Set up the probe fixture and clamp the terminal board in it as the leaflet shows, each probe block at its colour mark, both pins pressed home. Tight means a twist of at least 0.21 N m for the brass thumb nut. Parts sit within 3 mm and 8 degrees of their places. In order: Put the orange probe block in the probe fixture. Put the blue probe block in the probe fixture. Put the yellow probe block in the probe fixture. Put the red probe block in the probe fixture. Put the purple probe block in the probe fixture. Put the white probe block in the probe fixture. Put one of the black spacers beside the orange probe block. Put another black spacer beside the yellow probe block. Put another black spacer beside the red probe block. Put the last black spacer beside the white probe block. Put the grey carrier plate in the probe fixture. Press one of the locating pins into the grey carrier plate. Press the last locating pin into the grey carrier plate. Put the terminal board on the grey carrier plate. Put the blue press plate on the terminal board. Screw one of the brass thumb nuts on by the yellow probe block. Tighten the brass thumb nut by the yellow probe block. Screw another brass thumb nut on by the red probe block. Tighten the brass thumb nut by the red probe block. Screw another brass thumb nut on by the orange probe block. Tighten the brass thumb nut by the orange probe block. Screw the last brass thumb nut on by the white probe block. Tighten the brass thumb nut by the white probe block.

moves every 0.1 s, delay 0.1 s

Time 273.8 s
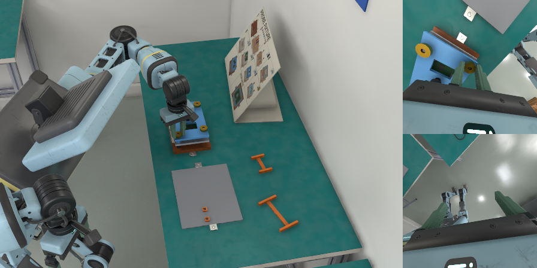C544 R426748409500600501471501404110e356702376 L478814576500600500409500458025e429755635

L500499501500555500500
L500499500500555500500
L500499500500555500500e501503501
L500499500500555500500
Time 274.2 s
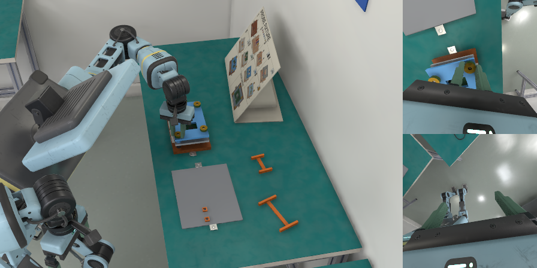C544 R426748409500600501471501404110e356702376 L478814576500600500408500538025e428755635

L500499501500556500500
L500499501500556500500
L500499500500555500500
L500499500500551500500
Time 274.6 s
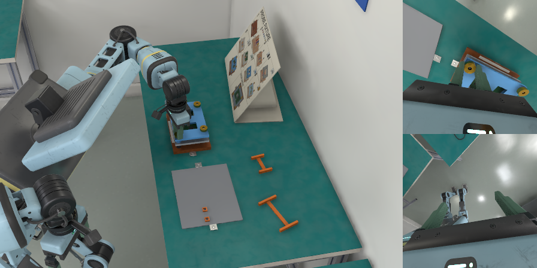C544 R426748409500600501471501404110e356701376 L478814576500600500466500594025e428755635

L500499500500533500500
L500499500500513500500
hold
hold
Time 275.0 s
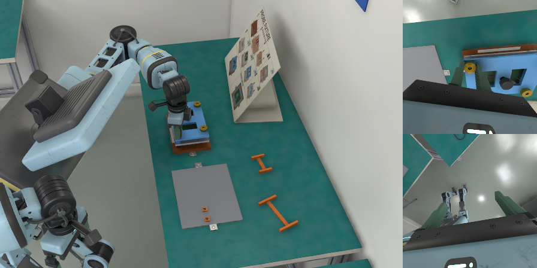C544 R426748409500600501471501404110e356701376 L478814576500600500513500599026e429755635

L500499500500502500511
hold
hold
hold
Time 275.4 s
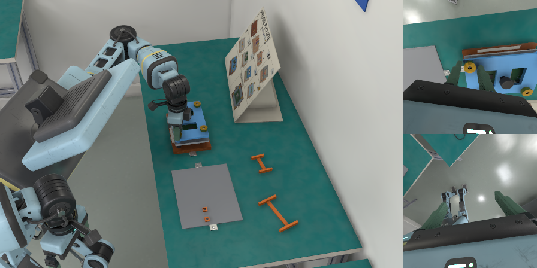C544 R426748409500600501471501404110e356701376 L478813576500600500514500599036e429755635

L500497500
L500492500
L500483501
L500472501500499500500
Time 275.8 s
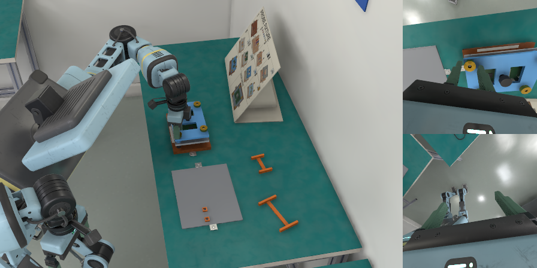C544 R426748409500600501471501404110e356701376 L478811576500600500515500599036e428755635

L501464506
L501462513501499500500e497499501
L502465523501499500534e489497503
L502472532e481494505
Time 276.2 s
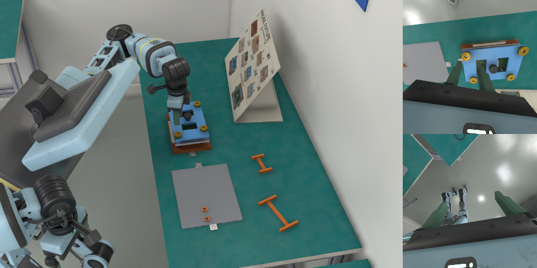C544 R426748409500600501471501404110e356701376 L478795580500600501513499599036e427754635

L502480535
L502485531
L502490523
L502494514
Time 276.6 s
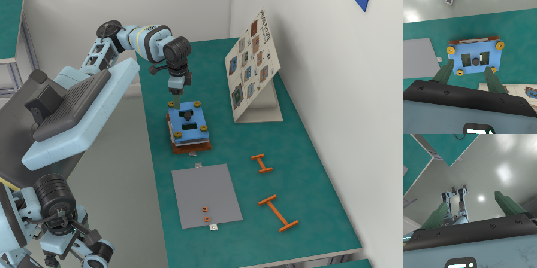C544 R426748409500600501471501404110e356701376 L479787593500600500513500599070e419752637

L501497508
hold
hold
hold
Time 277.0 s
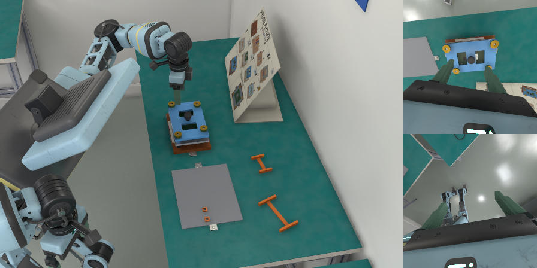C544 R426748409500600501471501404110e356701376 L479786596500600500513500599070e417751637

hold
hold
L500501500
hold
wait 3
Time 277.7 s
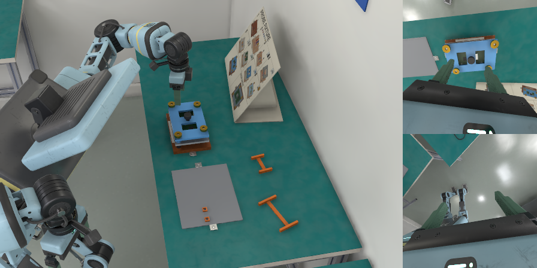C544 R426748409500600501471501404110e356701376 L479786596500600501513499599070e417751637

hold
hold
hold
hold
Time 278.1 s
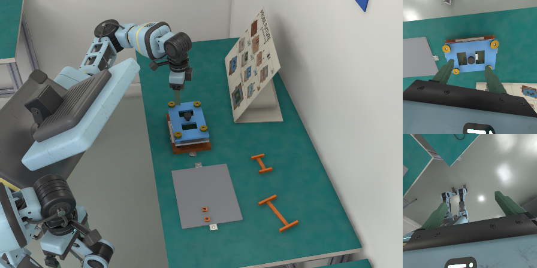C544 R426748409500600501471501404110e356701376 L479786596500600501513499599070e417751637

hold
hold
hold
hold
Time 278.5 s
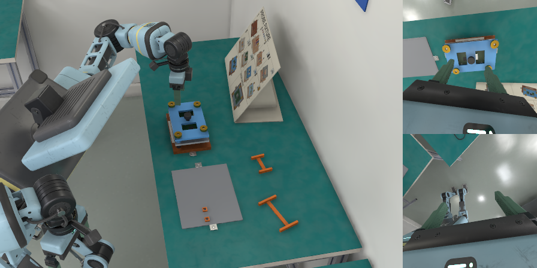C544 R426748409500600501471501404110e356701376 L479786596500600501513499599070e417751637

done
